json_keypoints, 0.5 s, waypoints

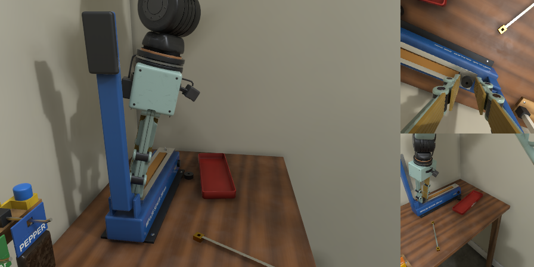R 901 -95 103, 22 7 -97, -28 96 0, 35. Camera 692 451 400, 13 -94 -32, -99 -14 1
{"arm": {"points": [874.6, -102.9, 219.7, 908.8, -120.8, 102.8, 893.2, -68.2, 103.0]}}

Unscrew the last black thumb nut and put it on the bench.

{"arm": {"points": [874.5, -103.9, 219.6, 906.7, -114.2, 102.8, 894.4, -76.4, 102.8]}}
